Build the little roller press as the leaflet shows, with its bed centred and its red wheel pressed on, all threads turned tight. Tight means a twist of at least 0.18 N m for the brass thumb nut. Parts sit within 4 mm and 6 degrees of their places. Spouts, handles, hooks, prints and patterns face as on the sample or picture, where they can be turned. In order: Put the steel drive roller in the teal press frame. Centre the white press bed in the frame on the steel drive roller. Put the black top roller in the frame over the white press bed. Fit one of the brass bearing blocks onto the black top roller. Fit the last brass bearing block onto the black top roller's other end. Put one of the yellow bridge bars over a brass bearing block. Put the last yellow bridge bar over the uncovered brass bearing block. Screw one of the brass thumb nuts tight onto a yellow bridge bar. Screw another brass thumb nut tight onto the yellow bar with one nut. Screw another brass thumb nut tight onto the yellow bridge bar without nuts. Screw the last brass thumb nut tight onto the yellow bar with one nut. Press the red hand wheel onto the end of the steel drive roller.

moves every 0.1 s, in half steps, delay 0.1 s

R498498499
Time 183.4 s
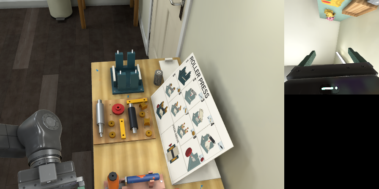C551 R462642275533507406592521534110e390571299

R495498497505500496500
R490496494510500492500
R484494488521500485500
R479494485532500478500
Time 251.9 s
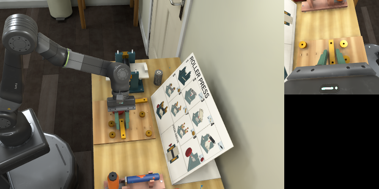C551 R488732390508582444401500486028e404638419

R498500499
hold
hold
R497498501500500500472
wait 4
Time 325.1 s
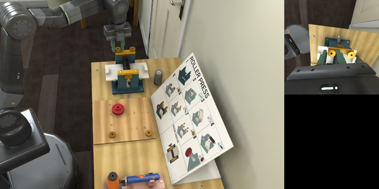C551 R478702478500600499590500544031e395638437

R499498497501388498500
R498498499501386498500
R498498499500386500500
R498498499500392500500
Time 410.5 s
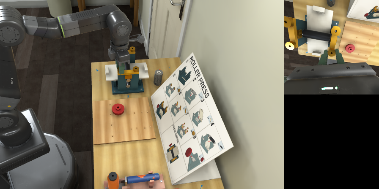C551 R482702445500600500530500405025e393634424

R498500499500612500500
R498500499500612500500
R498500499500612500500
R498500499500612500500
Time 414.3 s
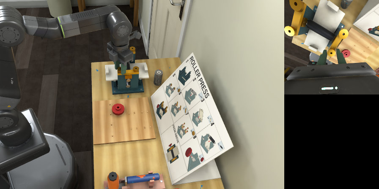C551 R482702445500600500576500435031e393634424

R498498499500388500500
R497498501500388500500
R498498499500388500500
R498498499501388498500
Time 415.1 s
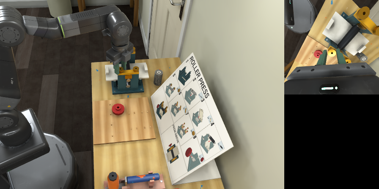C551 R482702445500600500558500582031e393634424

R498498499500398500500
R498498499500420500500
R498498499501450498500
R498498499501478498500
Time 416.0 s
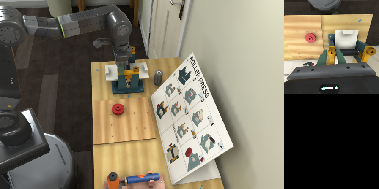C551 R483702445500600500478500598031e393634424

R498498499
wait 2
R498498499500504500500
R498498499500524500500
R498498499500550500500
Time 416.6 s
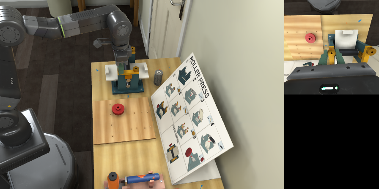C551 R483702445500600500479500598025e393634424

R498498499500580500500
R498498499500602500500
R498498499500610500500
R497498498500612500500
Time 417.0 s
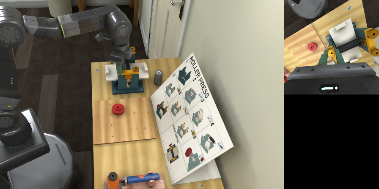C551 R483702445500600500533500594025e393634424

R497498498500612500500
R497498498500612500500
R497498498500612500500
R497498498500612500500
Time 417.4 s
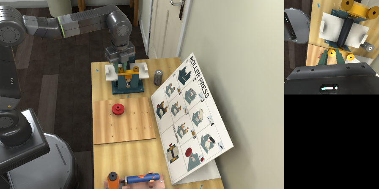C551 R482702445500600500596500530025e393634424

R497498498500612500500
R498498499500612500500
R498498499500612500500
R497498498500612500500
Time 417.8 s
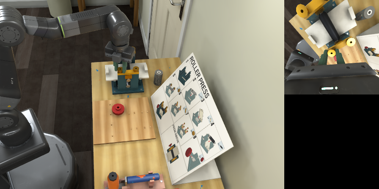C551 R482703445500600500591500459025e393634424

R498498499500614500500
R498498499500614500500
R498498499500612500500
R498498499500612500500
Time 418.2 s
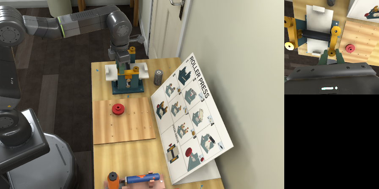C551 R482703445500600500530500405025e393634424

R498498499500612500500
R498498499500612500500
R498498499500612500500
R498498499500612500500
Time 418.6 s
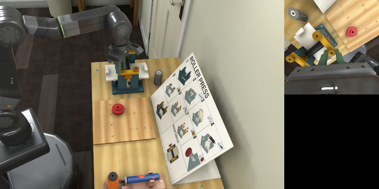C551 R482703445500600500450500414025e393634424

R498498499500612500500
R498498499500612500500
R498498499500614500500
R498498499500610500500
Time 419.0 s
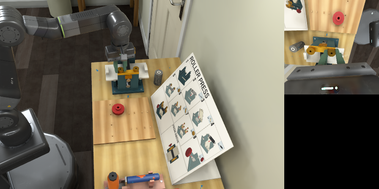C551 R482703445500600500401500489025e393634424

R498498499500590500500
R498498499500566500500
R498498499500536500500
R498498499500512500500
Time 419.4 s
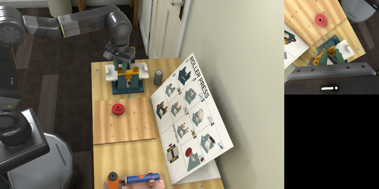C551 R483703445500600500410500544025e393634424

R498498499500502500500
hold
R498498499500500500510
R498498499500500500506
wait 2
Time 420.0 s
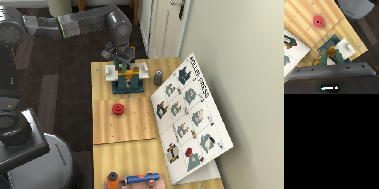C551 R483703445500600500413500549025e393634424

hold
hold
R498498499500496500500
R498498499500476500500
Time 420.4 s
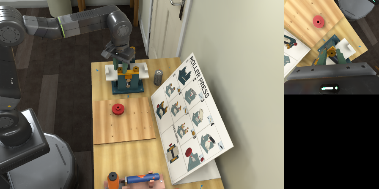C551 R483703445500600500413500549031e393634424

R498498499500450500500
R496498500500422500500
R496500500500400500500
R498500499500390500500
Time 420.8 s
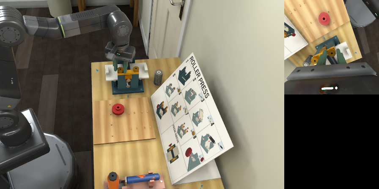C551 R482702445500600500400500507031e393634424

R498498499500388500500
R498498499500388500500
R497498501500386500500
R498498499500386500500
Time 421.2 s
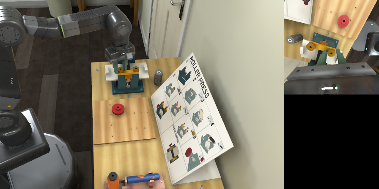C551 R482703445500600500421500439031e393634424

R498498499500388500500
R498498499500388500500
R497498501500388500500
R498498499500388500500
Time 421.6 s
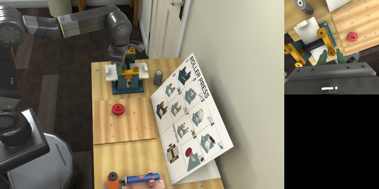C551 R482703445500600500493500400031e393634424

R498498499500388500500
R498500499500388500500
R498500499500388500500
R498498499500388500500
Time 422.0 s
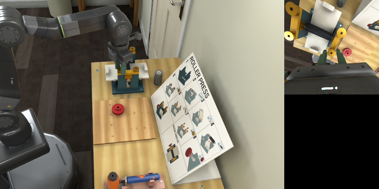C551 R482703445500600500576500435031e393634424

R498498499500388500500
R497498501500388500500
R497498501500388500500
R498498499500388500500
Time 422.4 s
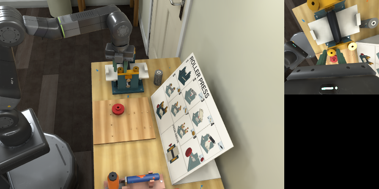C551 R482702445500600500599500512031e393634424

R498500499500388500500
R498500499500388500500
R498498499501386498500
R498498499501386498500
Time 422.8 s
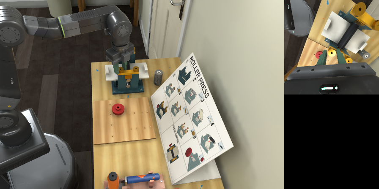C551 R482703445500600500558500582031e393634424

R497498501500392500500
R497498501500410500500
R498498499500434500500
R498498499500464500500
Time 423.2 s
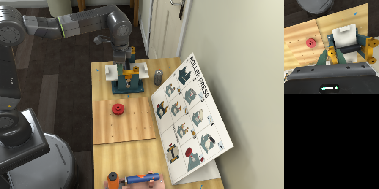C551 R482703445500600500495500600031e393634424

hold
R498500499500498500500
R498498499
hold
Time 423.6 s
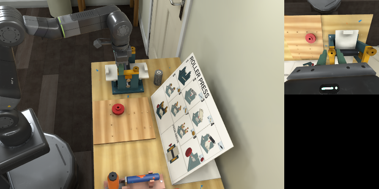C551 R482703445500600500478500598031e393634424

R497498501500500500468
hold
hold
hold
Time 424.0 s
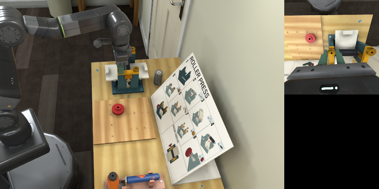C551 R482702445500600500478500598026e393634424

R498500499501504498500
R498500499500526500500
R498500499500550500500
R499500497500578500500
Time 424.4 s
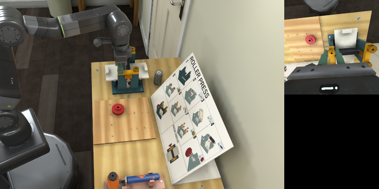C551 R482702445500600500491500600025e393634424

R499500497500600500500
R499500497500612500500
R499500497500614500500
R499500497500612500500
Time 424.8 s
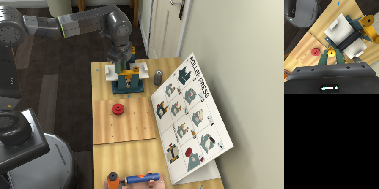C551 R482702445500600500568500573025e393634424

R499500497500612500500
R498500496500612500500
R498500496500612500500
R498500496499614502500
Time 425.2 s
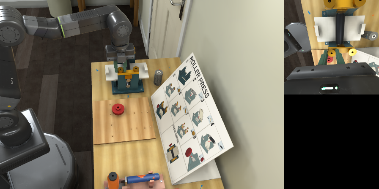C551 R482703445500600501600500510025e393634424

R498500496499614502500
R497500498499612502500
R497500498499612502500
R497500498499612502500
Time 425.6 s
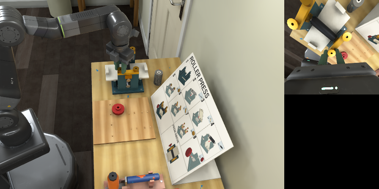C551 R483703445500600500574500432025e393634424

R497500498500612500500
R497500498500612500500
R497500498499614502500
R497500498499614502500
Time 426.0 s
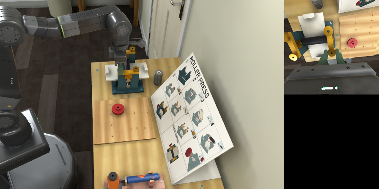C551 R483703445500600500500500400025e393634424

R497500498500612500500
R497500498500612500500
R497500498500612500500
R497500498500612500500
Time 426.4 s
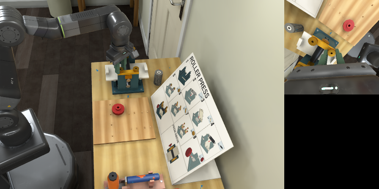C551 R483703445500600500419500441025e393634424

R498500499500612500500
R498500499500612500500
R498500499500610500500
R498500499500590500500
